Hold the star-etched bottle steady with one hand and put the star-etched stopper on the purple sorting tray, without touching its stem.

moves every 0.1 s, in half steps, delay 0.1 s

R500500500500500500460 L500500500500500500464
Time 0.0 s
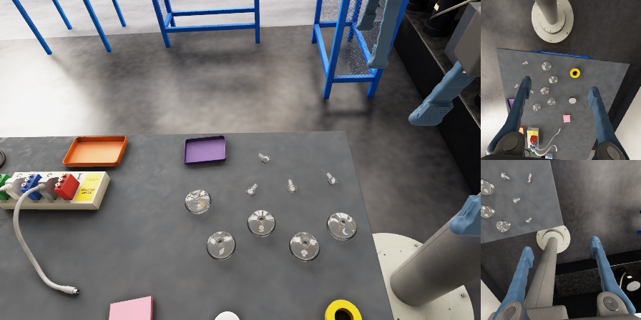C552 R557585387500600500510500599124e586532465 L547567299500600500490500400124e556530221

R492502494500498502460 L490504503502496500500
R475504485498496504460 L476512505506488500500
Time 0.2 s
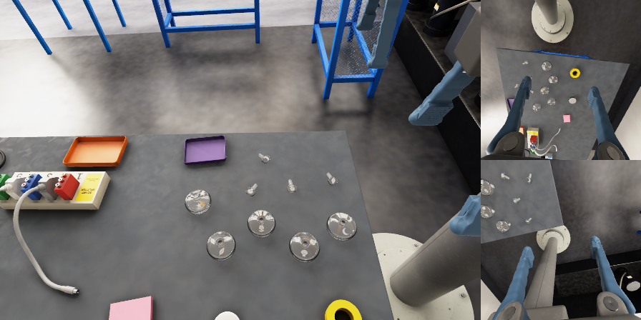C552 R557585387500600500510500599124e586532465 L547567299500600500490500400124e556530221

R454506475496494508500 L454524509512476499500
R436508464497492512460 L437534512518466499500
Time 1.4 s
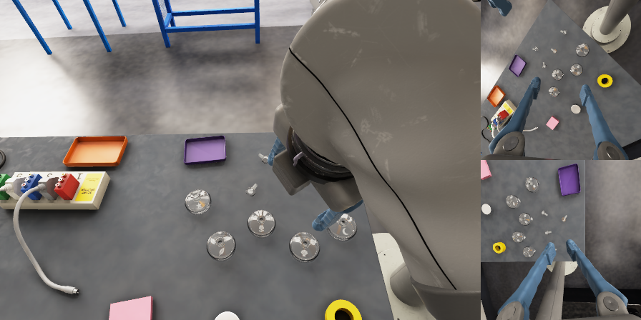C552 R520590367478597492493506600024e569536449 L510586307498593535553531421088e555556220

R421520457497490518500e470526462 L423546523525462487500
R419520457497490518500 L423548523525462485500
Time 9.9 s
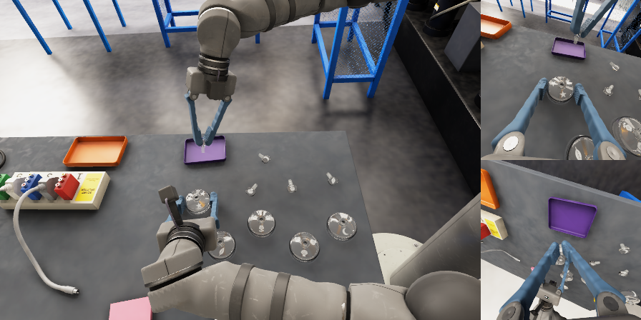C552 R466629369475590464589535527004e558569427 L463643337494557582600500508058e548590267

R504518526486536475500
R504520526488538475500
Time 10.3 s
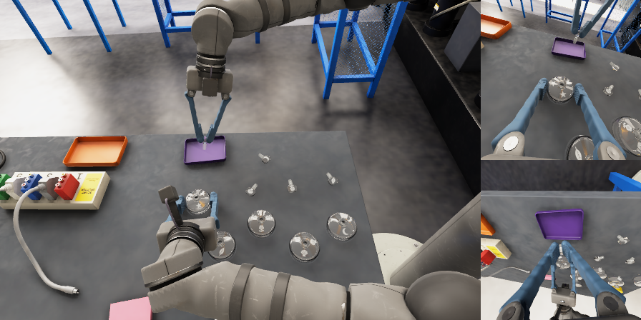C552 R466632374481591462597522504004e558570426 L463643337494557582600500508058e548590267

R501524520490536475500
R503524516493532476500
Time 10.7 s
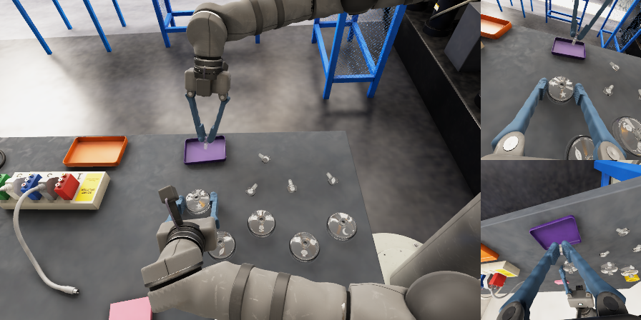C552 R467637377487591460598507482004e557570422 L463643337494557582600500508058e548590267

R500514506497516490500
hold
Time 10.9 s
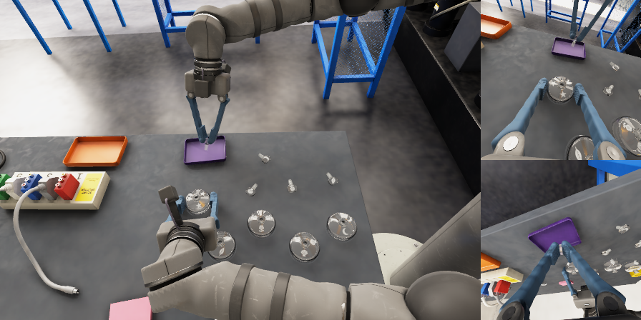C552 R467638378488591460597502476004e556571421 L463643337494557582600500508058e548590267

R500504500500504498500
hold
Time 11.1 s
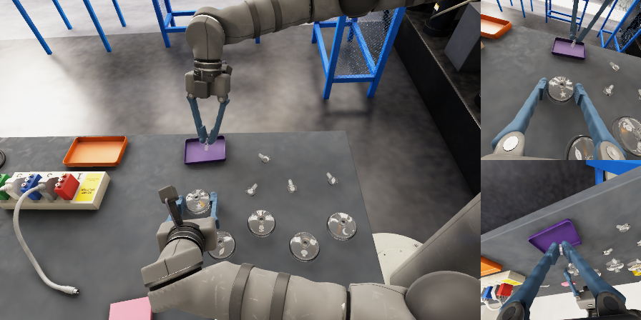C552 R467639378488591460596501473004e556571420 L463643337494557582600500508058e548590267

R500500500
hold
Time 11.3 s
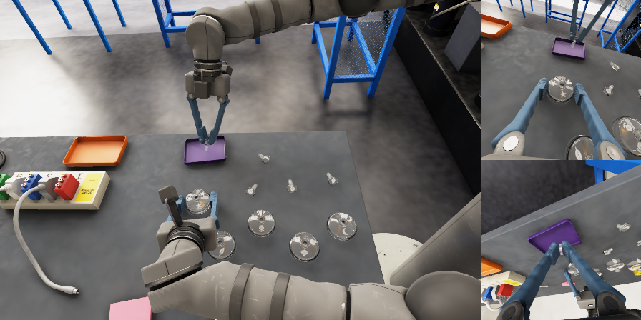C552 R467639378488591460596500473004e556571420 L463643337494557582600500508058e548590267

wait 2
R500508500
R502516500
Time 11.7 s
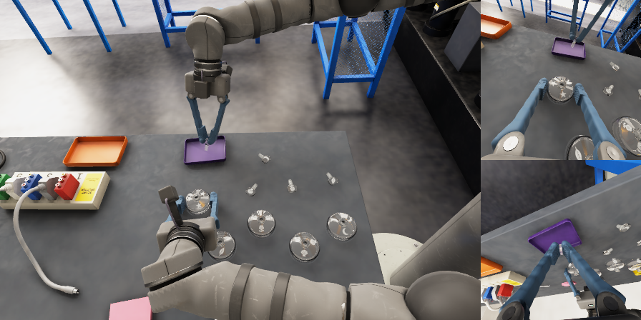C552 R467639378488591460596500473004e556571420 L463643337494557582600500508058e548590267

R504522500
R502520500
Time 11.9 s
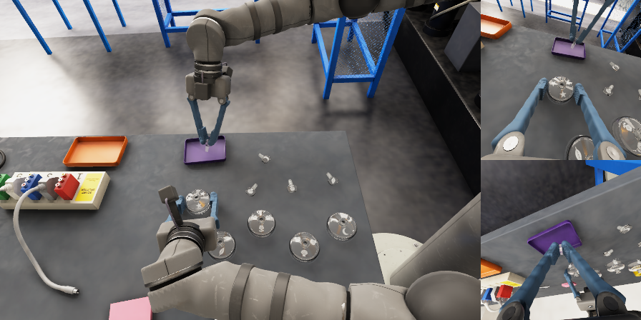C552 R467640378489591460596500473004e556571420 L463643337494557582600500508058e548590267

R502516500
R502510500500500500525
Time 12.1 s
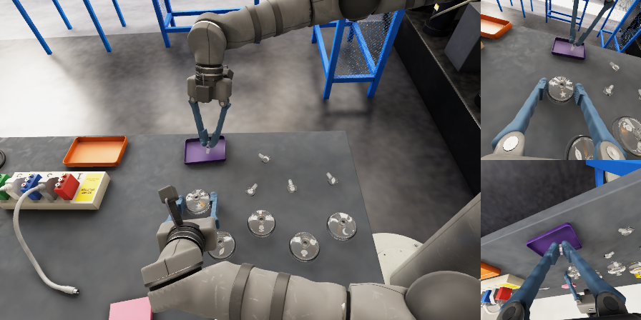C552 R467642378488591460596500473004e556572420 L463643337494557582600500508058e548590267

R500506500
hold
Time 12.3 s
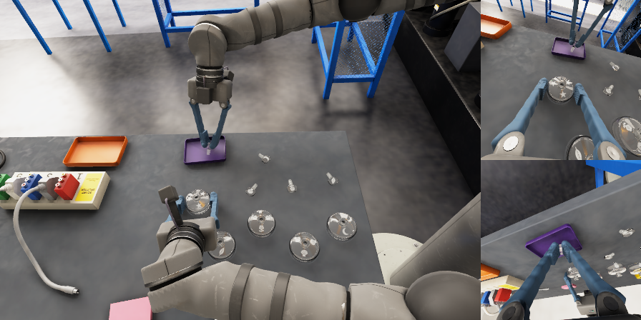C552 R468643378488591460596500473004e557573419 L463643337494557582600500508058e548590267

R500502500
hold
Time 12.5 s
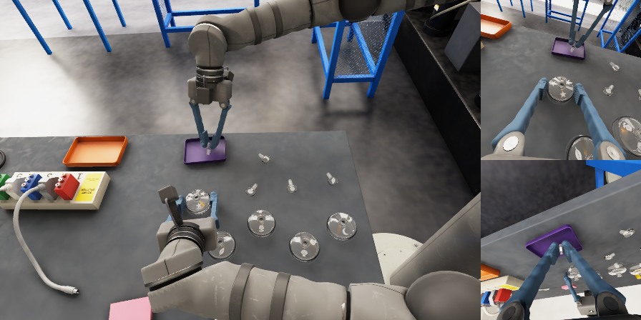C552 R468643378488591460596500473014e557573419 L463643337494557582600500508058e548590267

hold
hold
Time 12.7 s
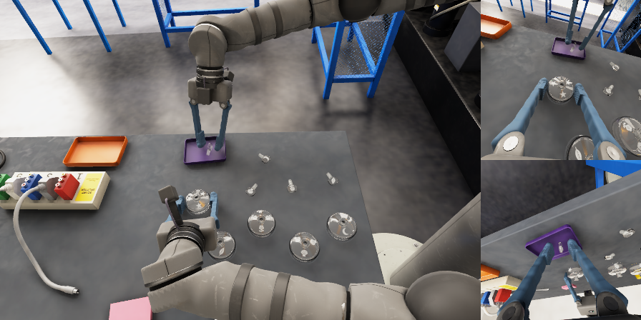C552 R468643378488591460596500473031e557573419 L463643337494557582600500508058e548590267

hold
R500492502 L500500500498500500530
R500482504
R500466508
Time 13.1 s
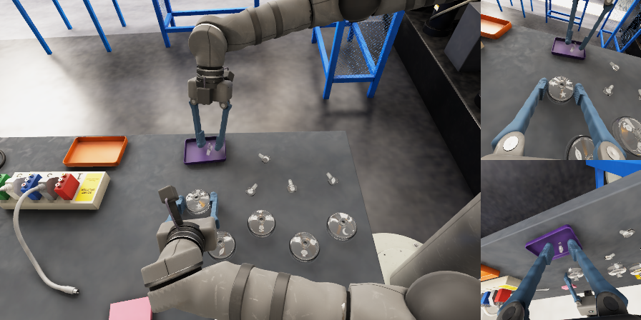C552 R468643378488591460596500473031e557573420 L463643337494557582600500508058e548590267

R503452510500500500540 L500500500
R503440512498500500540 L500500500
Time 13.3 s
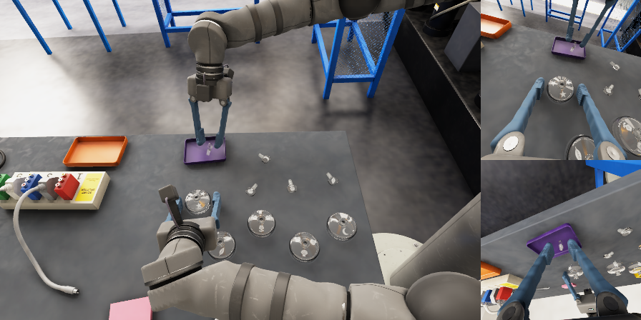C552 R468641379488591460596500473031e557572421 L463643337494558581600500508084e548590266

R505436512498500500540
R505436512500500498540 L500494496
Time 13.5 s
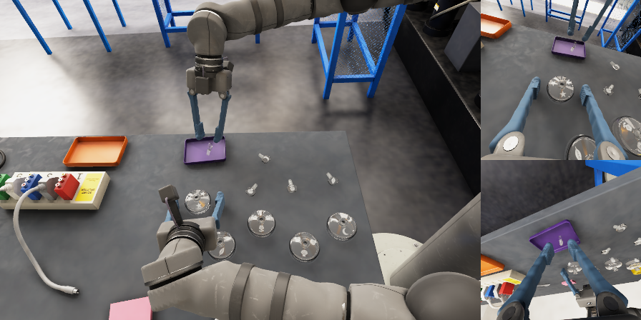C552 R468636380488591460596501473031e557570424 L463643337494558581600500508088e548590266

R503438512500500498540e501476516 L502486492
R503444510500500498540 L503460476
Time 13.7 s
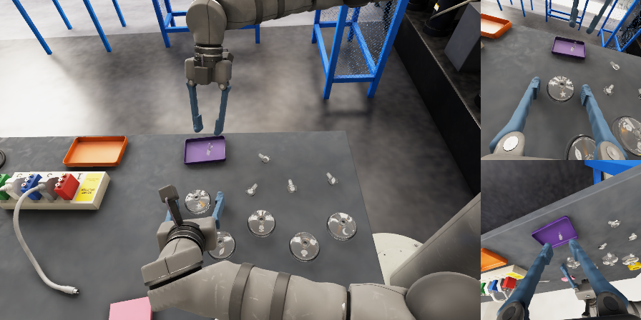C552 R468630381488591459596500473047e557567426 L463643337494558581600500508088e548590266

R503450510500500500540 L504434460500502500536
R502458508500500500540 L503408444e506492434
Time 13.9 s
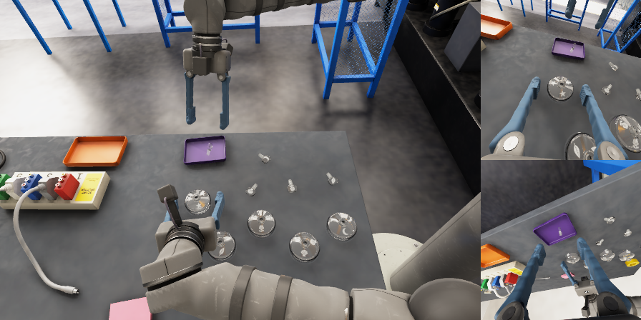C552 R469625382489591459596500473071e557565427 L464640336494558581600500508088e548591264

R502466506500500500540 L504398438
R502474504500500500537 L504400440502500500500
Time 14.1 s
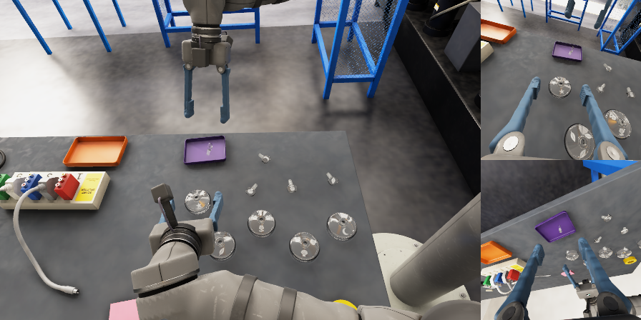C552 R469621382488591460596500473087e558563428 L464633331494558581600500508092e549590258

R502482502 L505412446
R502490502 L504440466
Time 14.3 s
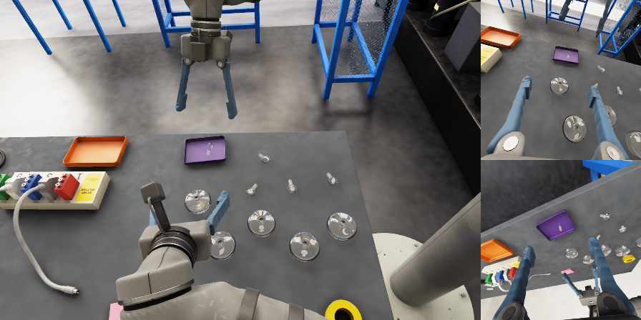C552 R469618383488591460596500473123e558562429 L464624325494558581600500508124e549588252

hold
hold
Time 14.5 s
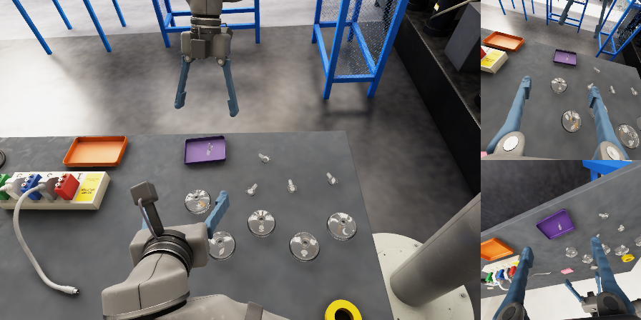C552 R469617383488591460596500473124e558562430 L464617321493558581600500508124e549586248

hold
hold
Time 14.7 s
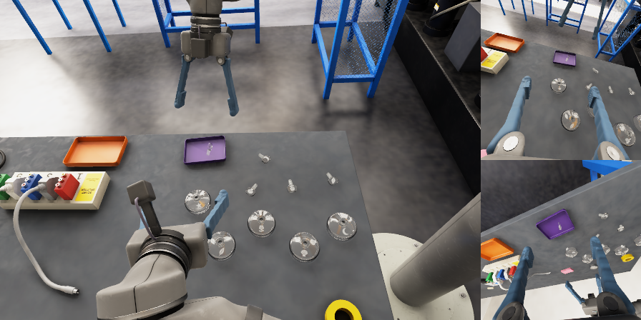C552 R469617383488591460596500473124e558561430 L465616321494557582600500508124e549586247

hold
hold
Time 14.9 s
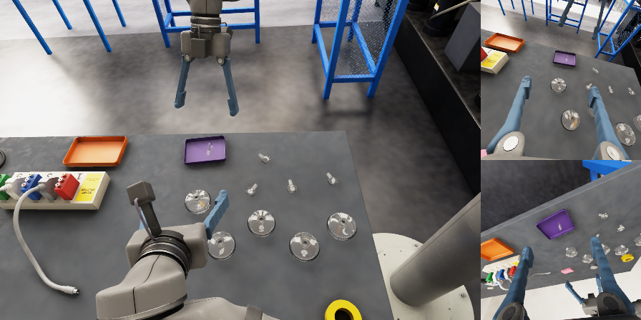C552 R469617383488591460596500473124e558561430 L465616321494557582600500508124e549586248

hold
hold
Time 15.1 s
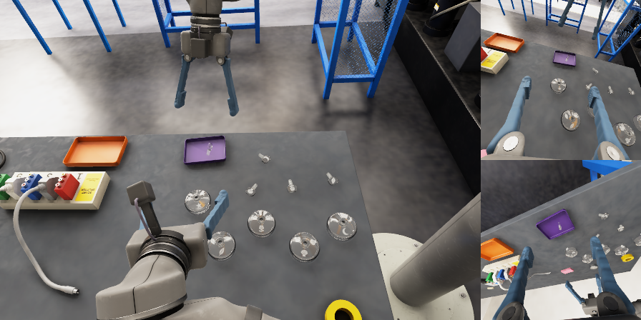C552 R469617383488591460596500473124e558561430 L465616321494557582600500508124e549586248

hold
hold
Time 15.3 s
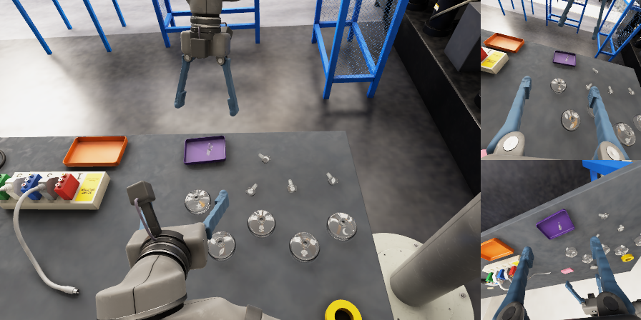C552 R469617383488591460596500473124e558561430 L465616321494557582600500508124e549586248

done
